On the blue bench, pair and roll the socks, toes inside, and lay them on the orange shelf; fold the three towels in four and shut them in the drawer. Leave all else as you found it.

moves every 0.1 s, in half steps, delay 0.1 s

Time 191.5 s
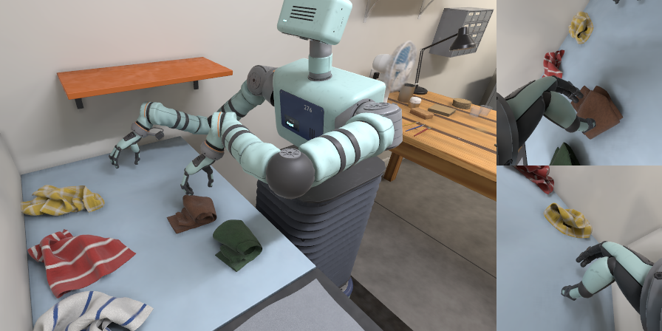C532 R397644474489599492418486444053t512507604i518572605m503572605e470634535 L470630425507600503593492536046t512490604i518432605m503431605e523578365

L514496508494504515500
L506500502
hold
hold
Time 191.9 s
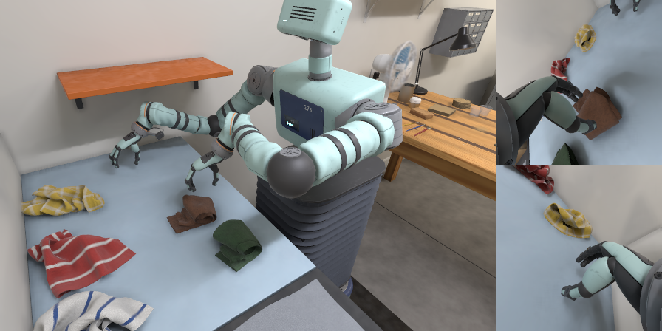C532 R397644474489599492418486444053t512507604i518572605m503572605e470634535 L472630426500600500594500535050t512492604i518430605m503429605e523578365

L506512499497500508500t500501500i500498500m500499500
L510522497493500517500t500502500m500498500
L512526496492500521500t500503500i500497500m500497500
L511526495492502521500i500499500m500498500
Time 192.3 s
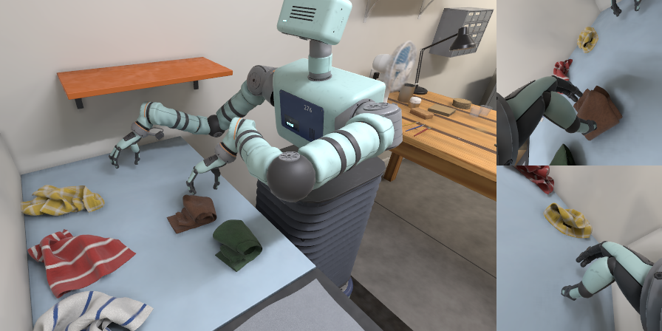C532 R397644474489599492418486444053t512507604i518572605m503572605e470634535 L473634425490599496593511535053t512493604i518428605m503428605e523581365

L511528495493502520500t500503500i500498500m500498500
L510528497493500520500
L510526497492500521500t500503500i500497500m500497500
L511526498493502520500
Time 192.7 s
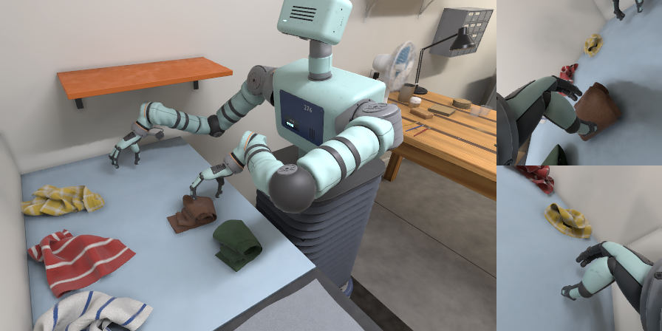C532 R397644474489599492418486444053t512507604i518572605m503572605e470634535 L474639424474596491590527533058t512496604i518426605m503426605e525588365

L508526499
L504524498498500503500
L503524500
L502524501
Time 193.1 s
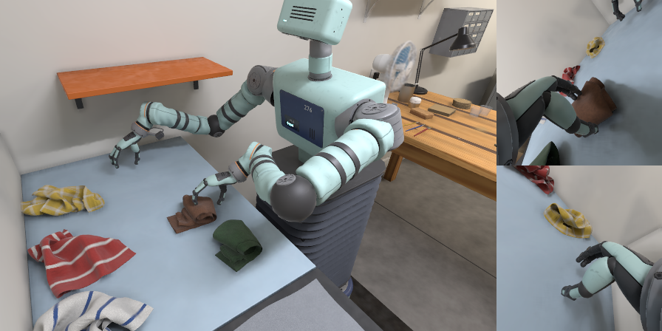C532 R397644474489599492418486444053t512507604i518572605m503572605e470634535 L474644424469595489589533532061t512498604i518424605m503424605e526593365

L503524500e498504503
L503522500t501496500i500504500m500503500
L500514500500500503500t501495500i499503500m500501500
L498506499499500504500t501490500i499505500m500503500
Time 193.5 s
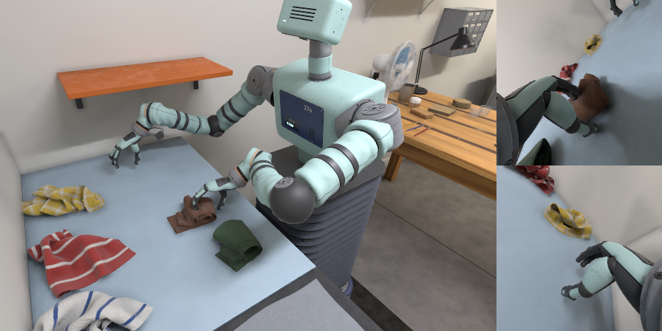C532 R397644474489599492418486444053t512507604i518572605m503572605e470634535 L474648424468594489589533532057t513495604i518426605m503425605e525595366

L497504498498500506500t501486500i499508500m500505500
L497504498497500508500
L497504498497500508500t500488499i500509500m500506500
L497504498497500508500t500489498i500510499m500507499
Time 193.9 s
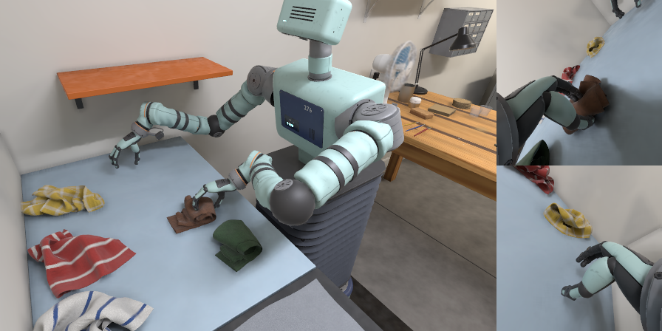C532 R397644474489599492418486444053t512507604i518572605m503572605e470634535 L473649423464592487587538531037t513482604i517433605m503430605e526596366

L497504498497500508500t500490498i500509499m500507499
L497504498498500506500t500492499i500509499m500507500
L497504498498500506500t500494499i500507499m500506500
L498504499497500508500t500495499i500507499m500505500
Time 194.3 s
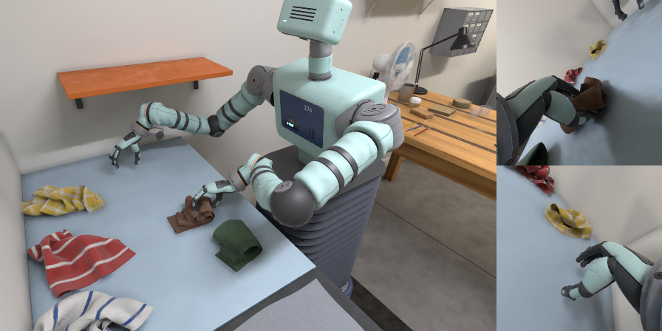C532 R397644474489599492418486444053t512507604i518572605m503572605e470634535 L471649423458590485584544530020t513472602i517442605m503438605e526598367

L498504499497500508500t500495499i500507499m500505499
L497504498498500506500t500494499i500507499m500505499
L497506498498500506500i500507499
L497506498497500508500t500494499m500504500
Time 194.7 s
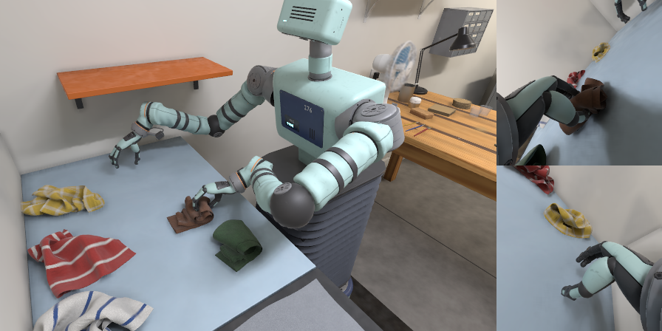C532 R397644474489599492418486444053t512507604i518572605m503572605e470634535 L470649422453587483582549529015t513471602i517444605m503442604e526599367

L497506498497500508500t501494499i500507499e504512501
L496506499498500506500t501493498i500507498m501504499e504510501
Li500508498e500504500
Lm500505499
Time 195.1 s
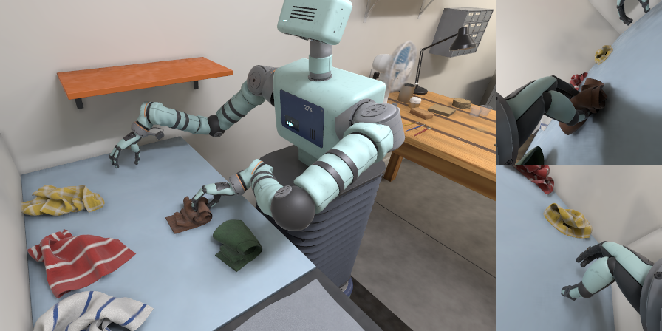C532 R397644474489599492418486444053t512507604i518572605m503572605e470634535 L469649422450585482580553528013t513470602i518445605m504443604e526601368

hold
hold
Lt500493498
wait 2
L506500502505500489500
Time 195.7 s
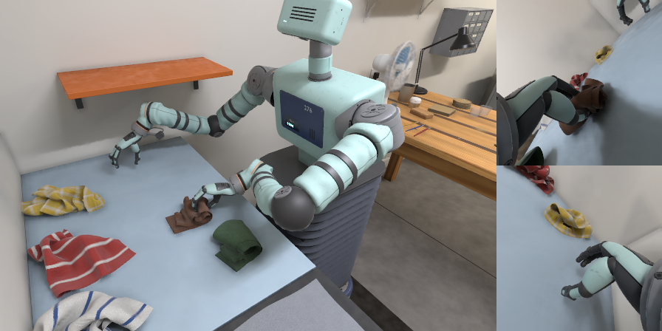C532 R397644474489599492418486444053t512507604i518572605m503572605e470634535 L469649422450585482580553528012t513470603i518445605m503444605e526601368

L511494508510500475500i500508498
L515492510511498471500
L516490512511498471500e493474495
L516490512511500471500t501492498
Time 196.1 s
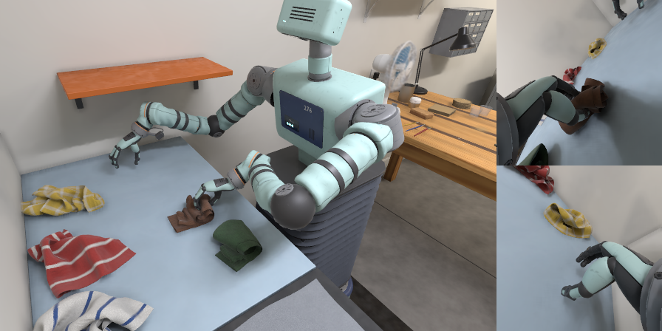C532 R397644474489599492418486444053t512507604i518572605m503572605e470634535 L472647424468594489588534533011t513470603i518446605m503444605e526597367

L516490509509500470500i499507498m500504499
L516486512510498473500
L518484513510496475500t500491497i499507498
L518482513510496475500
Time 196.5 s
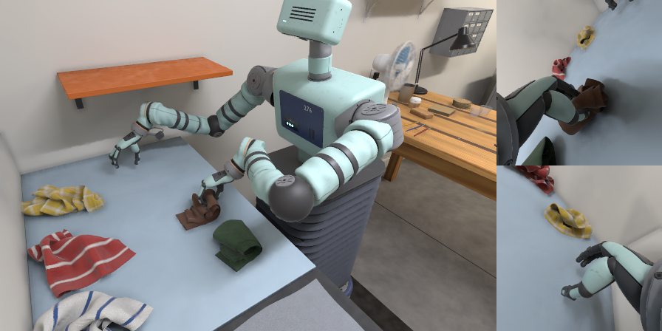C532 R397644474489599492418486444053t512507604i518572605m503572605e470634535 L477644427489599496593512536011t513470603i517447605m503446604e524592366

L518482513510496475500i500507498m501503499
L519484511510496475500
L517484510510496475500
L505488503510494475500t501490497
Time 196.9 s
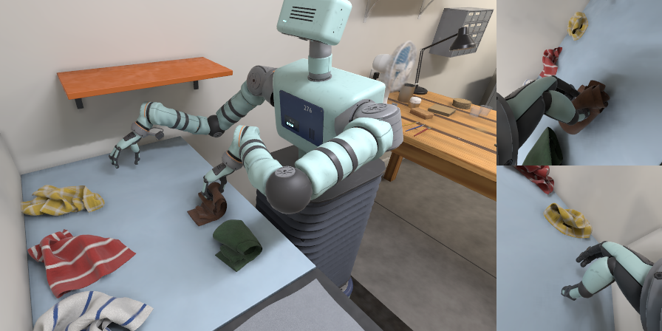C532 R397644474489599492418486444053t512507604i518572605m503572605e470634535 L481640430508600504592491539010t513470603i518448605m504446604e523587367

L490492493511494478500
L485496490511494478500
L486498488511494478500i500507498
L486496488509496480500m500504499
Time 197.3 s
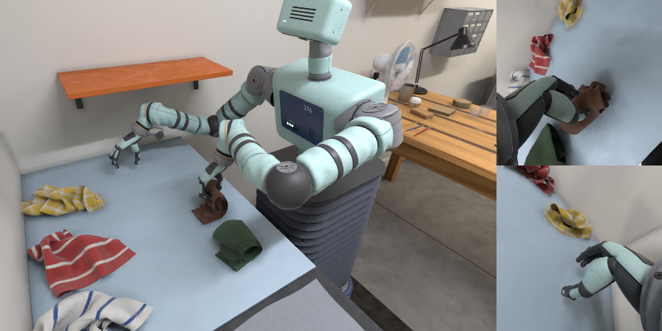C532 R397644474489599492418486444053t512507604i518572605m503572605e470634535 L478639428527595514586470541010t513470604i518448605m504446604e523586366

L485496487509496480500
L482500487511494478500
L479504485512492476500i499507498
L478506482513492478500t501489496
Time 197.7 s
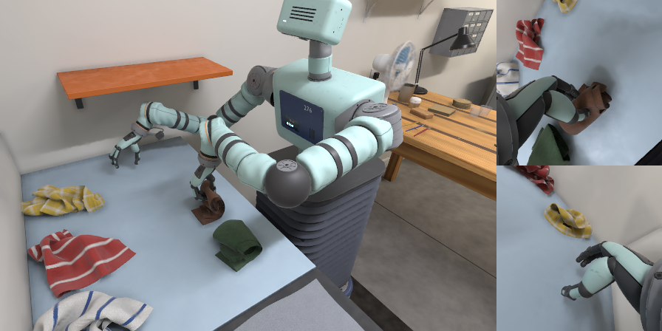C532 R397644474489599492418486444053t512507604i518572605m503572605e470634535 L474638425543587524577451542010t513470604i518448605m504447604e522585367

L478506482513494478500
L480506483513494478500
L480506483512494479500
L479512485512494479500
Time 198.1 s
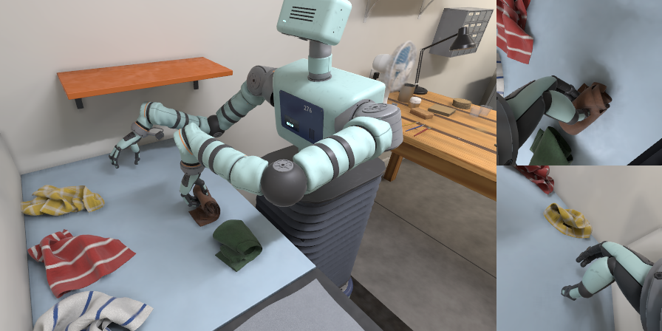C532 R397644474489599492418486444053t512507604i518572605m503572605e470634535 L470639422554577533566436540010t513470604i517448605m504447604e520587370

L482516484513494478500
L483518486515496479500
L482518484515496479500
L482518484513496478500i500507498
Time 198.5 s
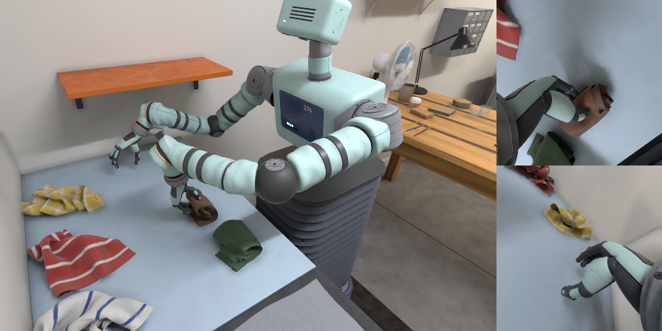C532 R397644474489599492418486444053t512507604i518572605m503572605e470634535 L465642419565562544552421534009t513470604i517449605m504447604e517590376

L483518486511496481500
L491512491508498489500
hold
L503500500
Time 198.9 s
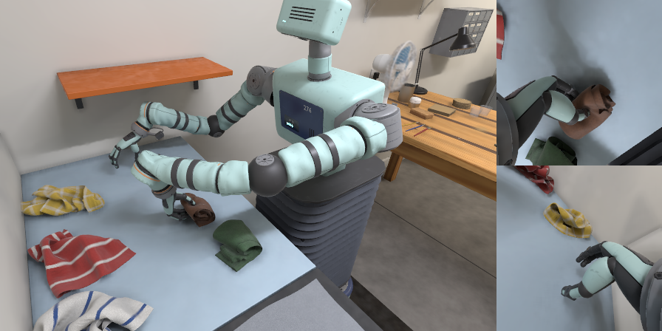C532 R397644474489599492418486444053t512507604i518572605m503572605e470634535 L463644418570552548543415529009t513470604i518449605m504447604e514591383

hold
hold
hold
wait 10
L501504498
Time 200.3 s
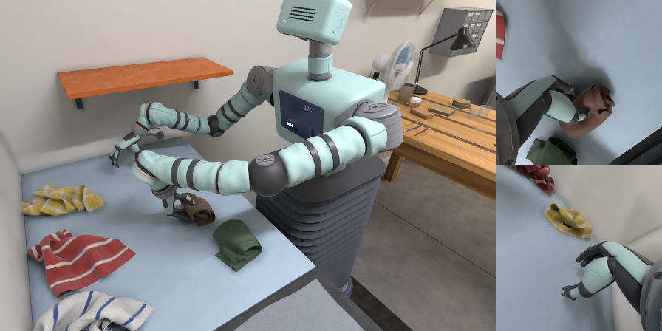C532 R397644474489599492418486444053t512507604i518572605m503572605e470634535 L463644418570552548544415529009t513470604i518449605m504447604e514591383

L500506497
L500506497
L500506497
L500504497
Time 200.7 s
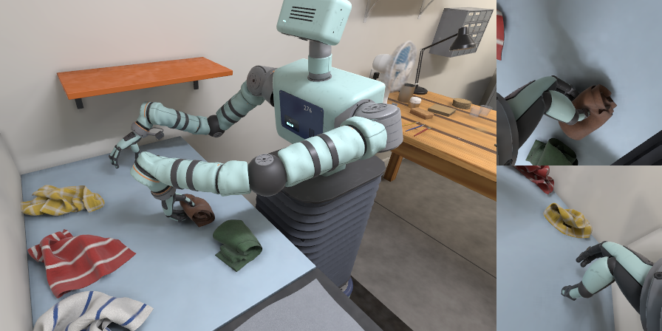C532 R397644474489599492418486444053t512507604i518572605m503572605e470634535 L462645417570552548543415529009t513470604i518449605m504447604e513592384

L500500497
L500498497t501494498i500504499m500502500
Lt500501500i500499500m500499500
L501500498t500511501i500491501m500493501
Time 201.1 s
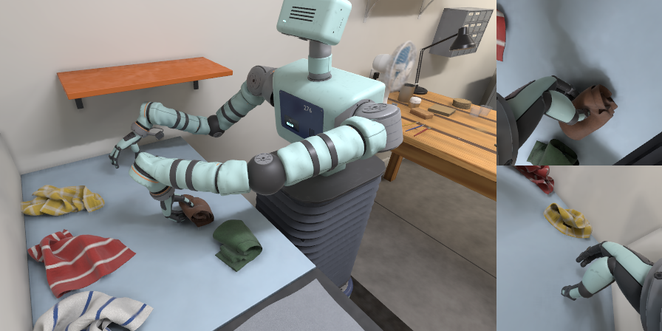C532 R397644474489599492418486444053t512507604i518572605m503572605e470634535 L461645417570552548543415529011t513471604i518448605m504447605e513591385

L497498498t500512501i500491501m500492501
L490498493t500511500i500491500m500493500
L485498490t500505500i500497500m500497500
L485496487t500501500
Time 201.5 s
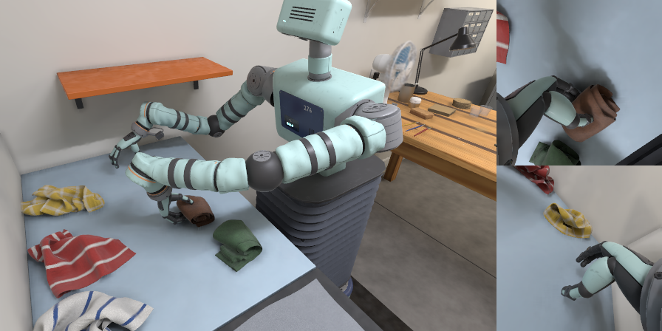C532 R397644474489599492418486444053t512507604i518572605m503572605e470634535 L459644415570552548543415529032t513483604i518438605m504439605e511591388

L483496486m500501500
L480496486i500501500
L485494490496500502500
L493486493491500509500
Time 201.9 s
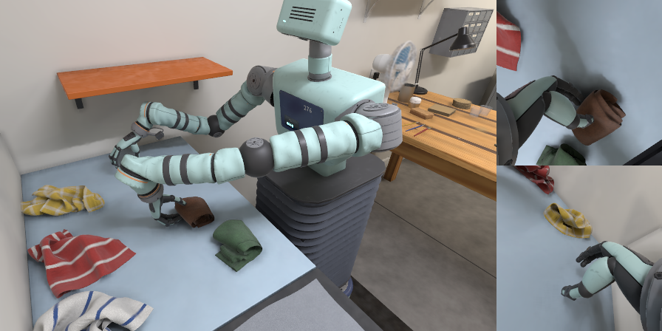C532 R397644474489599492418486444053t512507604i518572605m503572605e470634535 L455643412570553548544415530030t513482605i518439606m504439605e508588400

L498474496487500518500
L503468495485500524500e526490411
L505462496484500526500
R508500499t500499500i500501500m500501500 L509462494483500527500t500501500i500499500m500499500
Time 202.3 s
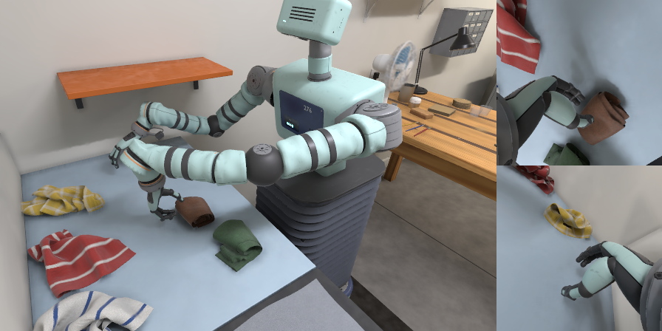C532 R397644473489599492418486444053t512507604i518572605m503572605e470634535 L454636411560569541557427539030t513482605i518439606m504439605e513585382

R523498492499500502500 L527474475482504529500
R537496482t500498500m500502500 L546486456485508528500t500502500i500497500m500497500
R543494477499500504500i500501500 L553490449485510528500
R545496478t500498500i500502500m500502500 L555490451485508528500t500503500i500497500m500497500
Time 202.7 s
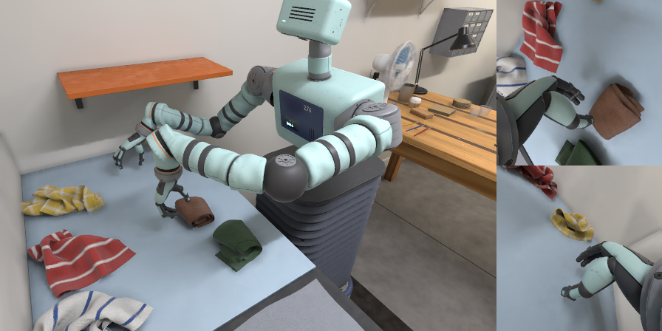C532 R403643470487599491418484444055t512505604i518573605m503574605e473636535 L461633403544586528573448544034t513484605i518437606m504437605e525583364

R546498481498498503500 L555490453485508528500
R543496481t501498500i500502500m500502500 L552490454484510526500t500503500i500498500m500497500
R541496480498500503500m500501500 L551490453484510526500m500498500
R542498478t500498500i500502500m500502500 L552492451485510528500t500503500i500497500m500497500
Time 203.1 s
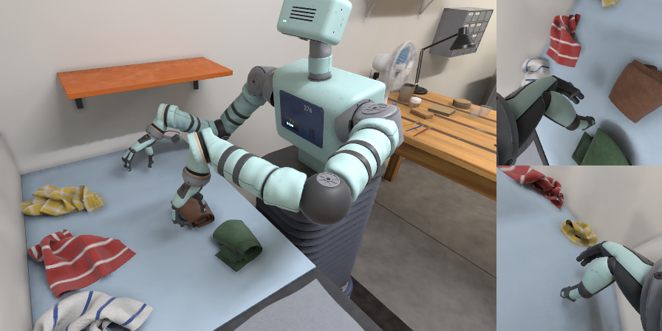C532 R413642466485598490419482444059t513504604i518575605m503575605e477639535 L472630391525596514585472544039t513487605i518435606m504434605e541582350

R544496480498500503500i500501500m500501500 L555494451485508528500
R547494479t500498500i500502500m500502500 L555494451484508526500t500503500i500497500m500498500e587512464
R552496478497500500500t500498500 L555500453487508522500
R557494474496500502500t500497500i500502500m500502500 L558506453491506520500t500503500i500498500m500498500
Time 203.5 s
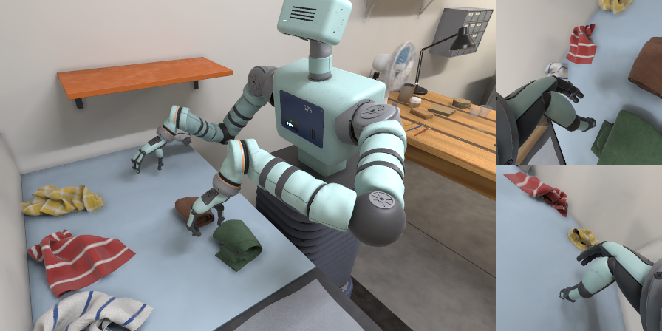C532 R423641461483598488419479445063t513502604i518577606m503577605e481643533 L483629380504600502591495540045t513489605i518432606m504432605e561585341

R560492474498500503500t500498500 L559508451493504520500t500502500
R560494474t500498500i500502500m500502500 L559508451493504520500t500502500i500498500m500498500
R560494474499500502500 L557508450491506520500m500498500
R560494474498500503500t500498500i500502500m500503500 L557508450491506520500t500502500i500498500m500498500
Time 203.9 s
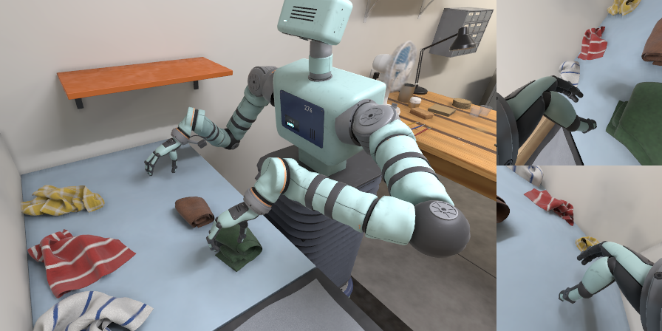C532 R436639455481597487420476445067t513500604i518579606m503579605e487647528 L495630368488599496592512536049t512491605i518430606m504430605e585584338

R560494474m500502500 L558508453491504520500m500498500
R552494478499498502500 L551508460493504517500
R530496489 L529506479496504509500
L508502496
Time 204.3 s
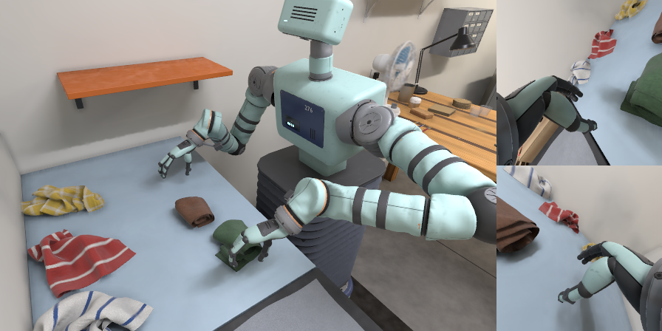C532 R447637450479597486421474445070t512498604i518580606m503581605e491649523 L505631360476597492591525532051t512493605i518429606m504428605e603578341

hold
hold
R502502501
hold
hold
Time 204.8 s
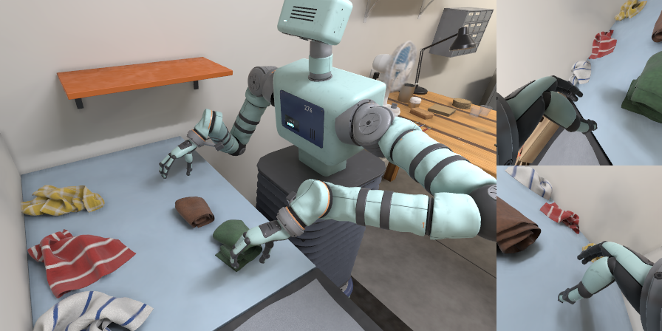C532 R446637450479597486421475445070t512498604i518580606m503581605e491649523 L505631360476597492591525532052t512493605i518429606m504428605e603577341

L500500503
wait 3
R500502503 B500501500
R498502506 B500503500
R495502511 L502502501 B500505500
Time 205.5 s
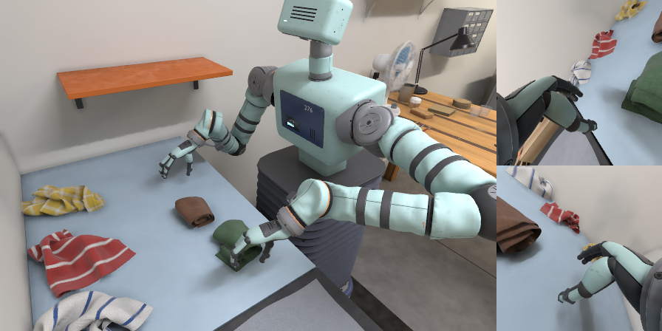C532 R446638450479597486421475445070t512498604i518580606m503581605e492649523 L505631360476597492591525532052t512493605i518429606m504428605e603577340

R492500514 B500507500
R490500517 B500510501
R489502519 B500512501
R488502521500502500500 B500513500
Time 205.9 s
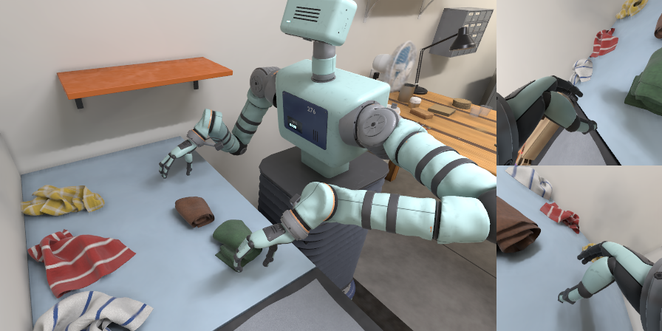C532 R446637450479597486421475445070t512498604i518580606m503581605e493648523 L508631356476597492591525532052t512493605i518429606m504428605e605578337

R485502524 B500513500
R483502527 B500514500
R484502526 B500515500
R484500526 B500515500
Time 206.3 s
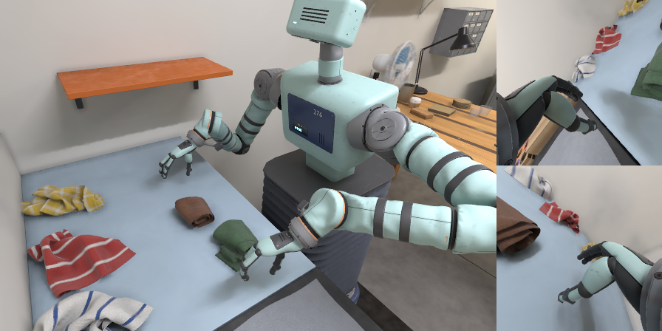C532 R446638450479597486420475445070t512498604i518580606m503581605e497647523 L511631351476597492591525532052t512493605i518429606m504428605e609578332

R487500525 B500514501
R487502525 B500514501
R487502522 B500512500
R490502517 B500510500
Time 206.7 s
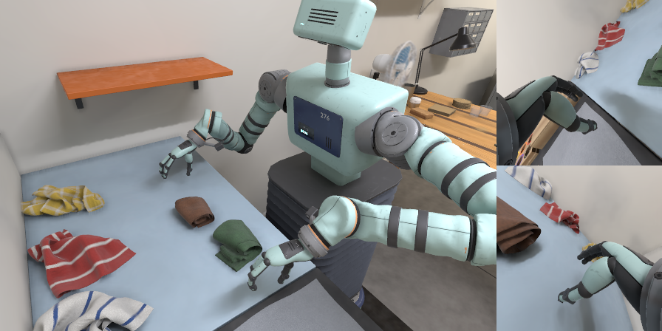C532 R446637450479597486420475445070t512498604i518580606m503581605e500646523 L515631345476597492591525532052t512493605i518429606m504428605e612578327

R491502516 B500509500
R493502513 B500507500
R497502508 B500504500
hold
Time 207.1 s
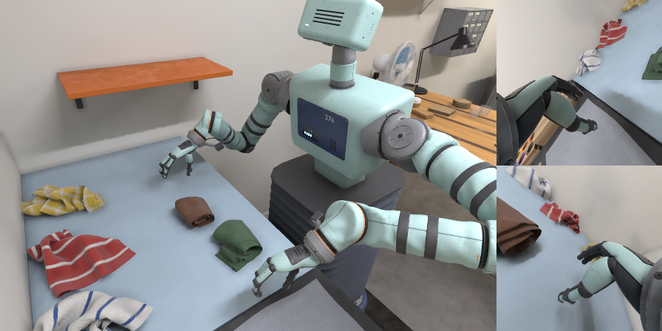C532 R447637450479597486420475445070t512498604i518580606m503581605e502645522 L517631343476597492591525532052t512493605i518429606m504428605e614578324

R499502504
hold
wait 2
L502500501
R502504501 L502496501
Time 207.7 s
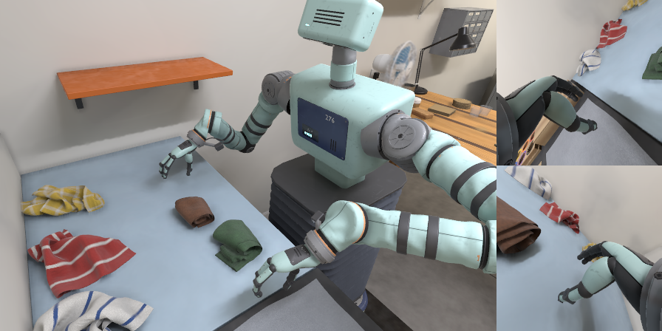C532 R446637450479597486420475445070t512498604i518580606m503581605e501645522 L517631343476597492591525532052t512493605i518429606m504428605e614578324

Re508490503 L502490501e503500502
Re511484505 L502486501e505500503
Re515480506 L503482502e505494503
Re517478507 L500480503e504490505
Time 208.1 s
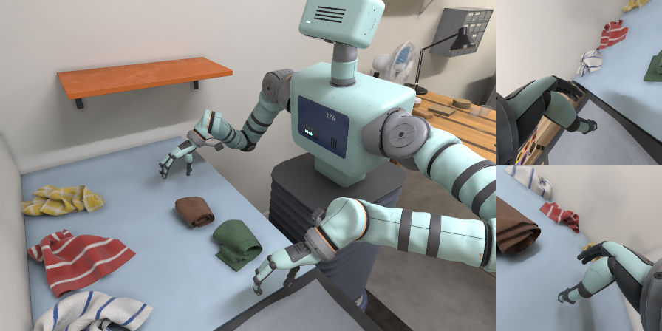C532 R446638450479597486420475445070t512498604i518580606m503581605e504642523 L517628343476597492591525532052t512493605i518429606m504428605e615577325

Re519472508 L502476501e505484506
Re520470510 L502472501e505482506
R502504501e521466508 L502468501499500502500e505478506
Re521464508 L502466501e505476506
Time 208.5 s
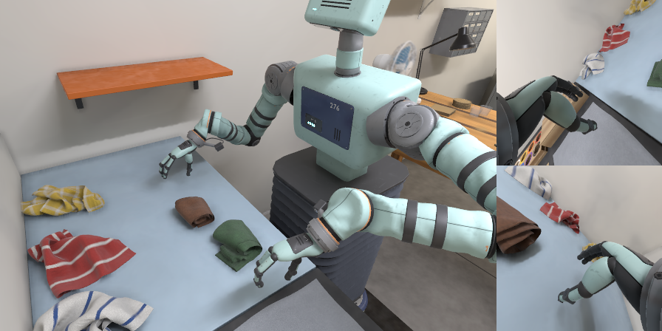C532 R446638450479597486420475445070t512498604i518580606m503581605e508635525 L517622343476597491591526532052t512493605i518429606m504428605e617573326

Re521462508 L500464503e504474508
R500504503e520460507 L502464501e504472508
Re517460507 L502462501e504470508
Re515460506 L502460501e504470508
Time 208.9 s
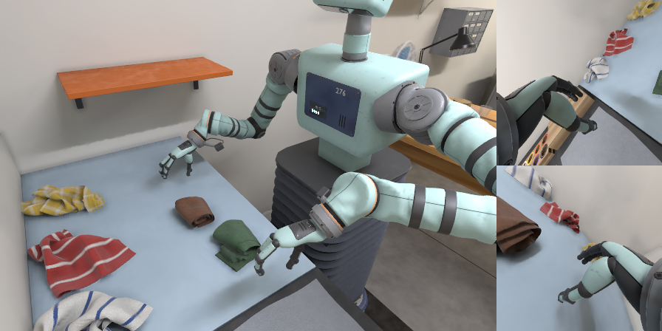C532 R446638450479597486420475445070t512498604i518580606m503581605e513627527 L517613343475597491591526532052t512493605i518429606m504428605e618566328

Re515460503 L502460501e503470507
Re515460503 L502460501e503468507
R502502501e513460502 L502460501e503468507
Re512462501 L500462500e503470507
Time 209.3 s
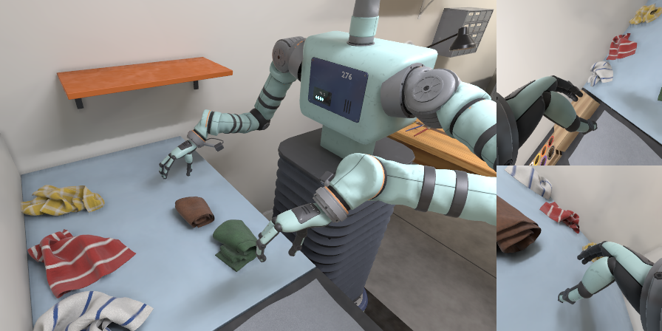C532 R446638450479597486420475445070t512498604i518580606m503581605e516618528 L517603343475597491591526532052t512493605i518429606m504428605e619559329

Re512462501 L500464500e501470506
Re510462500 L500466503e501472506
Re510462500 L500468503e501472506
Re510462497 L502470501e503474507
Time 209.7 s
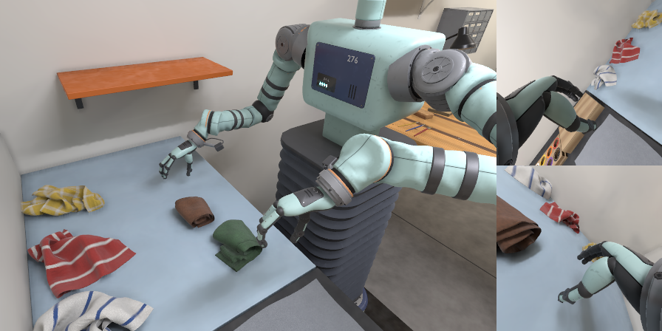C532 R446638450479597486420475445070t512498604i518580606m503581605e518609528 L517595343475597491591526532052t512493605i518429606m504428605e619553331

R502500501e507466497 L502474501501500498500e501478506
Re504474498 L500480500e499482504
Re504482498 L500484500e500488503
R500500500 L500486500e500492503
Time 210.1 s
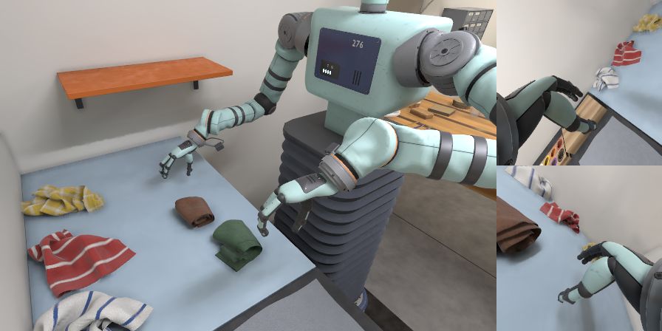C532 R447638450479597486420475445070t512498604i518580606m503581605e520603527 L517589343476597492591525532052t512493605i518429606m504428605e619549332

L502492501
L502496501
hold
hold
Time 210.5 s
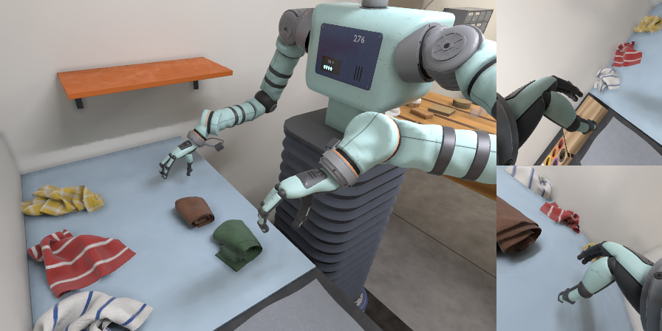C532 R447638450479597486420475445070t512498604i518580606m503581605e520603527 L517588343476597492591525532052t512493605i518429606m504428605e619549332

hold
R525494476498500503500
R548488450497500505500
R553488442495500507500
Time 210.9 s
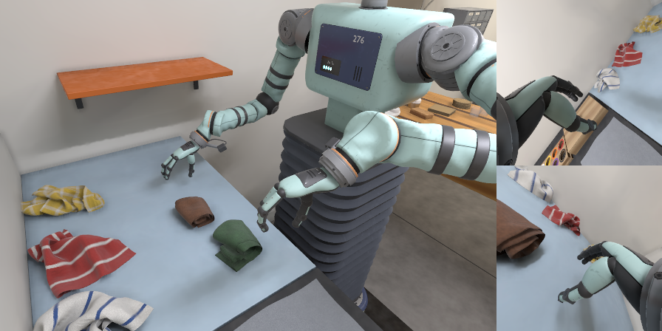C532 R453636443477596484421472446070t512498604i518580606m503581605e524605523 L517588343476597492591525532052t512493605i518429606m504428605e619549332

R552490444495500507500
R544498453497502505500e537506462
R533508460e519502474
R530514465499502502500e506500482
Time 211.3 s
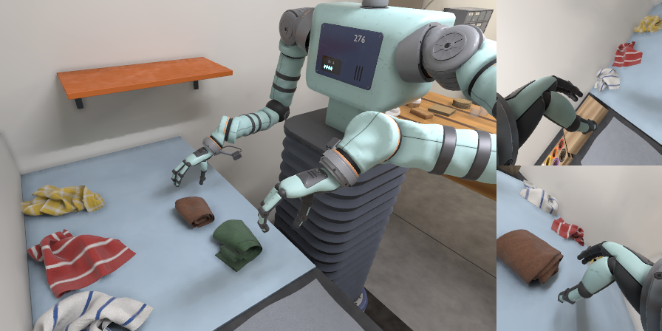C532 R461635433474595482421468447070t512498604i518580606m503581605e532607515 L517587343476597492591525532052t512493605i518429606m504428605e619548332

R529516467498504503500t500501500m500499500e502504484
R527512465498504503500e499502484
R530514465499504502500m501500500e498502482
R530512465499502502500i500499500m500499500e498500482
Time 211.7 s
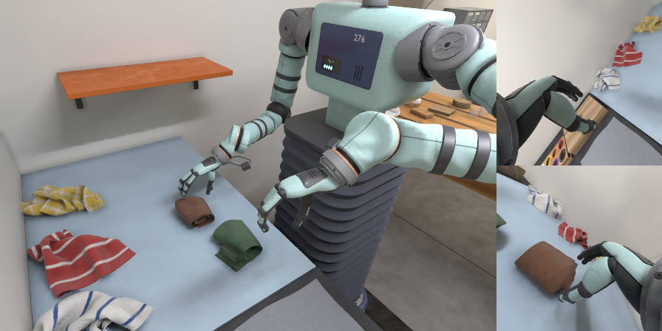C532 R467639425471594482420466450069t513499604i518580606m503580605e532607511 L517588343476597492591525532052t512493605i518429606m504428605e619549332

R526514467499502502500e494500484
R516518482497502500500e490500493
R505522496e488498503
R502524501e487498505
